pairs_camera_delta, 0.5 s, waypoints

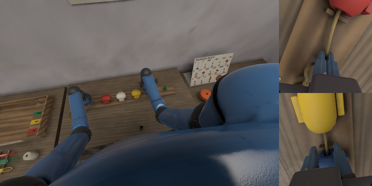R 47 -22 920, 1 53 85, -20 -83 52, 32. L -414 88 889, 11 44 89, 48 76 -43, 5. Base. Camera 855, 0 -49 -87

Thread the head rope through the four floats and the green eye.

R: position x=+65 y=-49 z=-19 rotation rx=+1.5 ry=+0.0 rz=+0.0 grip=+18 | L: position x=+52 y=-25 z=+12 rotation rx=+7.3 ry=+19.4 rz=+1.2 grip=-5 | base forward=+0 left=+0 turn_left=+0.0
